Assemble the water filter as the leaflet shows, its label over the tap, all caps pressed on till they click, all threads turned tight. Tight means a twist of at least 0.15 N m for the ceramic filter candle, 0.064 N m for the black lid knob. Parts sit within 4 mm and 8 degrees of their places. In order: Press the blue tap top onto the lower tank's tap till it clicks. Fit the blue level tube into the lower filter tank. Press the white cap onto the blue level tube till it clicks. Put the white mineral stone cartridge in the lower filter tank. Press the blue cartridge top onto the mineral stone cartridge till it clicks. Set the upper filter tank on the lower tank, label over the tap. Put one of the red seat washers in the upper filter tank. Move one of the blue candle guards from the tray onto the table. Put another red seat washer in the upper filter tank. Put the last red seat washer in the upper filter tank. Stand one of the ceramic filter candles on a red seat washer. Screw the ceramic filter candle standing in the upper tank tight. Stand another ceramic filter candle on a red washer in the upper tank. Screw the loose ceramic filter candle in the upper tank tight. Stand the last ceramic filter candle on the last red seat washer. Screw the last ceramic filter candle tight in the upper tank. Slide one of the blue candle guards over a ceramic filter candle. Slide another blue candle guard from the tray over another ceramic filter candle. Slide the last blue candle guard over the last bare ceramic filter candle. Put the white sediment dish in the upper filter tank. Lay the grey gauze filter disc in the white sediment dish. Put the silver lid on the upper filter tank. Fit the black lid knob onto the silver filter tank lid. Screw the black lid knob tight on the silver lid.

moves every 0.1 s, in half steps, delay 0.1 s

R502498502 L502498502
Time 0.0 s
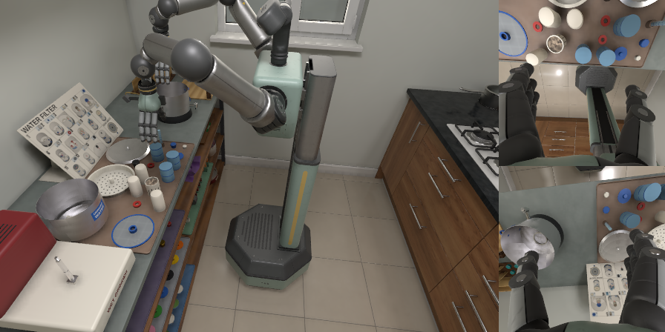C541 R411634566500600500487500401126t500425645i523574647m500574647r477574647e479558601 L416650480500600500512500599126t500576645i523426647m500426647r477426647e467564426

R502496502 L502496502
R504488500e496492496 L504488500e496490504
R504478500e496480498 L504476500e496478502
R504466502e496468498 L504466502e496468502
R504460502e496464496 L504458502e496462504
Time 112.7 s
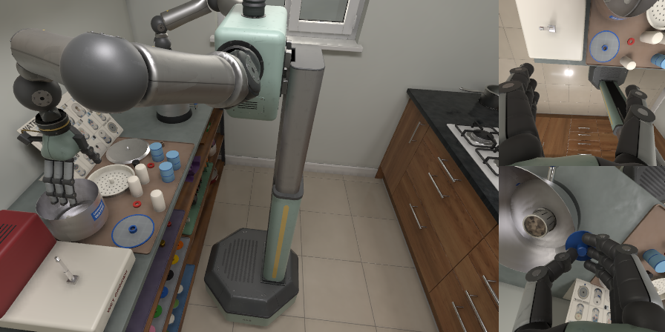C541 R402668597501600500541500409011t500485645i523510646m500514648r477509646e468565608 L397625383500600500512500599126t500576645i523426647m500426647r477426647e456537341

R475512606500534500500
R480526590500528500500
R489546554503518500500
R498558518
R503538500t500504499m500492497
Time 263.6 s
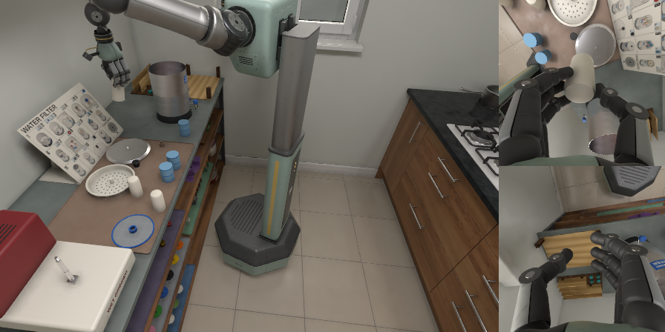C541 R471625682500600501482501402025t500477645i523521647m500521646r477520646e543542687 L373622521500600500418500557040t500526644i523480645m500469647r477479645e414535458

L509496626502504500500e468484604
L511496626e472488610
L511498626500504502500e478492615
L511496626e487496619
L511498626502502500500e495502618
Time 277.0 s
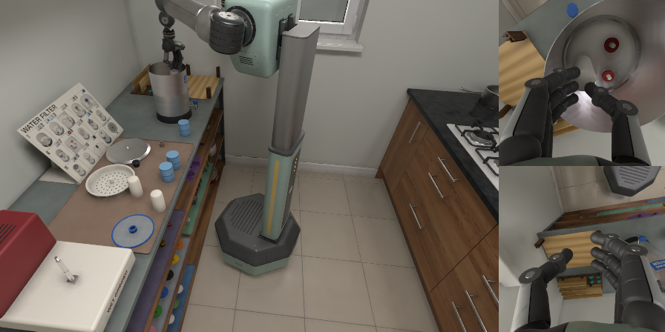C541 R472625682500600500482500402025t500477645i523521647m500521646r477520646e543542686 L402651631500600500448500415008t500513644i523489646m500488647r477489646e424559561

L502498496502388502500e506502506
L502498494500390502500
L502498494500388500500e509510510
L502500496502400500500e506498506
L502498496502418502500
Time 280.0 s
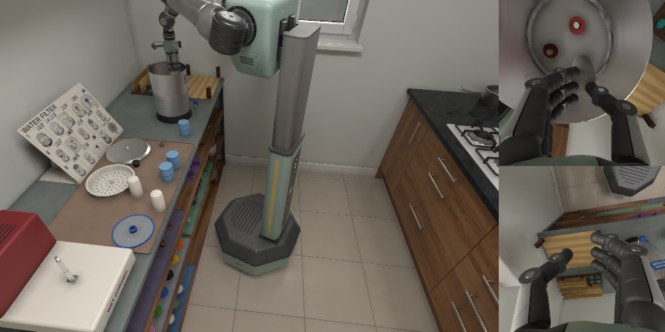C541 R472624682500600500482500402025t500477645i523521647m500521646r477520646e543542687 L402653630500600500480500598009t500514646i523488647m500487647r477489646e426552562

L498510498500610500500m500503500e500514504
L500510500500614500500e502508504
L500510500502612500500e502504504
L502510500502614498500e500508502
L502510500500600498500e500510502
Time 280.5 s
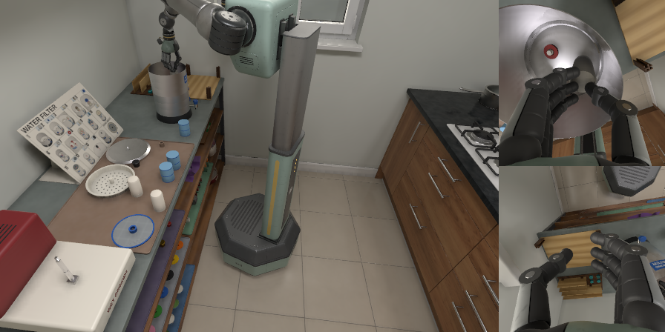C541 R472625682500600500482500402025t500477645i523521647m500521646r477520646e543542687 L401653630499600500574501567009t500514645i523488647m500488647r477489646e426552562

L504510500500586498500m500503500e502508504
L504510500500558500500t500499500e504506506
L504510500500526500500t500498500m500503501
hold
hold
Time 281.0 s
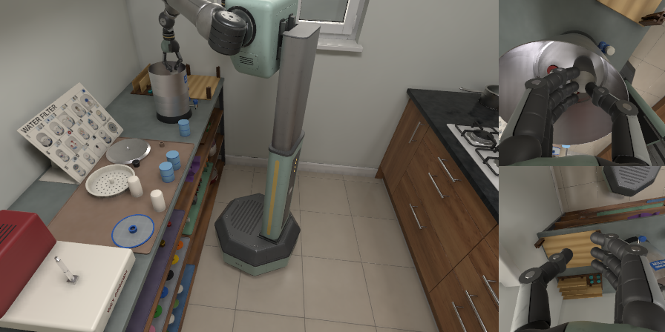C541 R472625682500600500482500402025t500477645i523521647m500521646r477520646e543542686 L401653630499600500598501520009t500514645i523488647m500488647r477489646e427551562

L506508500m500503500
L506500500
L506490500502496498500t500498499
L506490498502472498500m500503499
L504494494500444500500t500501500m500500499
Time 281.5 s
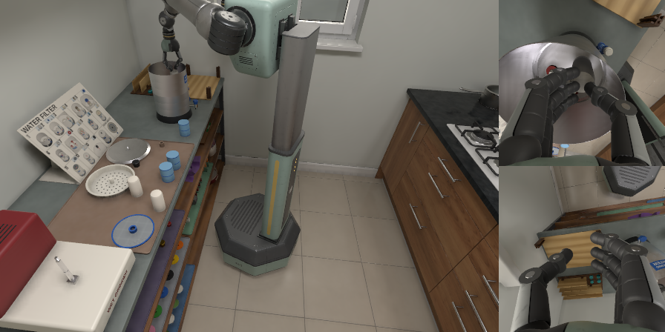C541 R471625683500600500482500402025t500477645i523521647m500521646r477520646e543542686 L401652631500600500597500525005t500512645i523488647m500490647r477489646e426551562

L502496492500416500500t500501500
L502498494502394500500m500498500
L502500496502388500500
L502500496500386500500
L502498496500386500500m500499500
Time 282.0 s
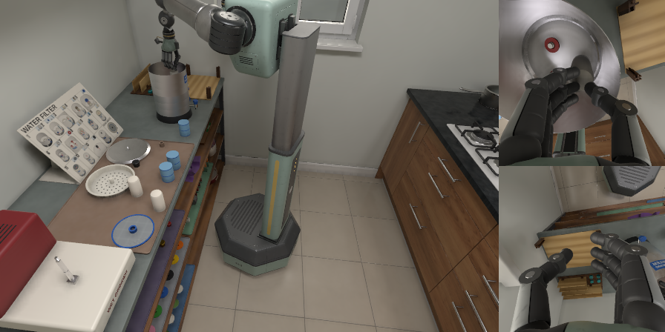C541 R472625682500600500482500402025t500477645i523521647m500521646r477520646e543542686 L402652631500600501541499591006t500513645i523488647m500489647r477489646e424556561

L504498494500388500500
L504498494500386502500e509518510
L504500494500386502500e511504509
L502500496500386500500e509502510
L502498496500386500500e511506511
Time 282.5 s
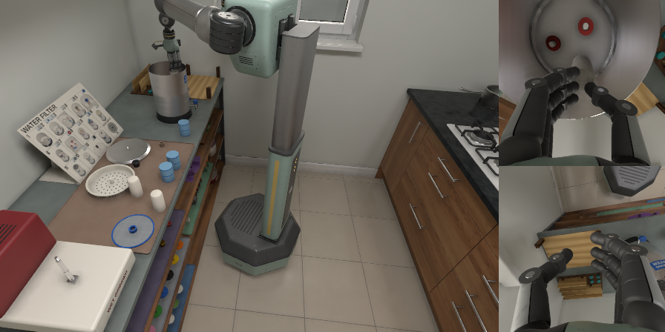C541 R472625682500600500482500402025t500477645i523521647m500521646r477520646e543542686 L402652631499600500439500579007t500513645i523488647m500488647r477489646e423561561

L502498496500384500500e509504510
L504500496502386502500e504504504
L502498496502386502500e504502504
L502498494500386500500e506504508
L502498496500384500500e509502510
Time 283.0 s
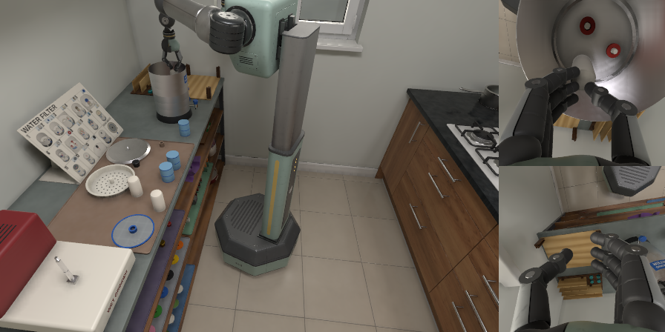C541 R472625682500600500482500402025t500477645i523521647m500521646r477520646e543542686 L402652631499600500402499482007t500513645i523488647m500488647r477489646e423561561

L502498496500386500500e509506510
L502498496500388500500e504510508
L502498496502386500500e506508506
L502498494500386502500e504504506
L502498494500386502500e504504506
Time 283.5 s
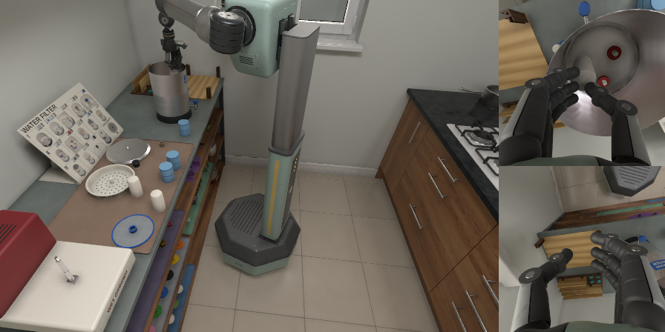C541 R472625682500600500482500402025t500477645i523521647m500521646r477520646e543542686 L401652631500600500470500404007t500513645i523488647m500488647r477489646e424561561

L504498496502386500500e504502504
L504498496502390500500e506504506
L502498496500404500500
L502500496500426500500
L502506494500458500500
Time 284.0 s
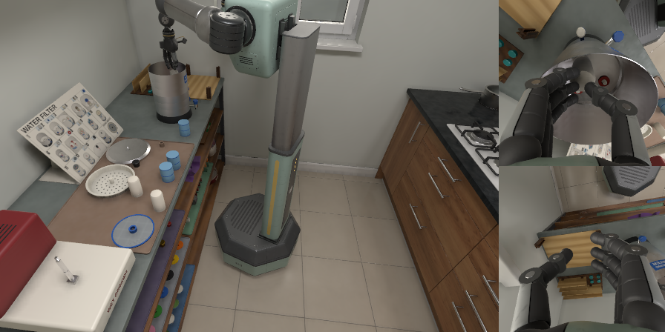C541 R472625682500600500482500402025t500477645i523521647m500521646r477520646e543542686 L401651631500600500563500422007t500513645i523488647m500488647r477489646e424562562

L502508494
L502508494
L504510494500506502500
L504508494500530500500
L504508494500558498500e506494506
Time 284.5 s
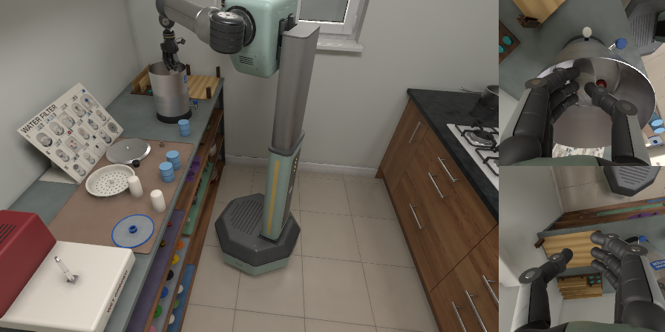C541 R472625682500600500482500402025t500477645i523521647m500521646r477520646e543542686 L401653631499600500568501427007t500513645i523488647m500489646r477489646e424564562

L502508496500586500500e506484504
L502508496500606500500m500500501e512480507
L502508496498616500500i500499500
L502508496498618500500
L504508496498618500500
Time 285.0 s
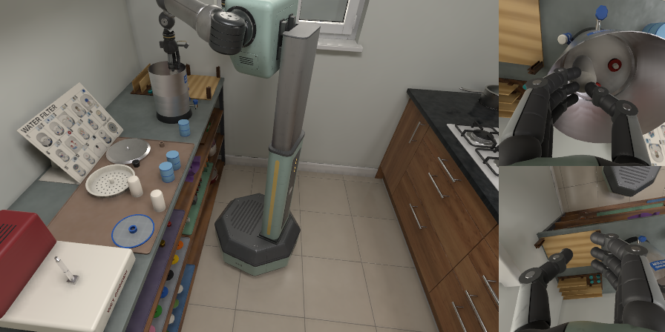C541 R472625682500600500482500402025t500477645i523521647m500521646r477520646e543542686 L401653631499600500486500401007t500514645i523490646m500489646r477489646e424558562

L504508496498618500500m500499502
L502508494500614498500t500499501m500498502e506496506
L502508494500612498500e502506504
L502508494498612500500t500499500e504510506
L504508496498614500500m500497502r500497501e504510506
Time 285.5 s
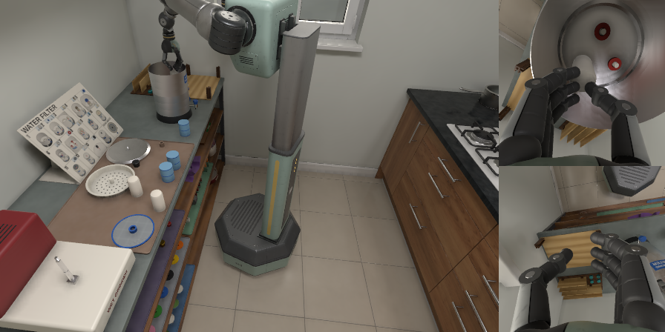C541 R472625682500600500482500402025t500477645i523521647m500521646r477520646e543542686 L402653631500600501406500465007t500513645i523488647m500489646r477490646e425553562

L504508496498614500500e504508506
L502508494498612500500e504508506
L502508494498612500500e504508506
L500508494500612500500r500501500e504506506
L500508494500614500500m500496502e502508504
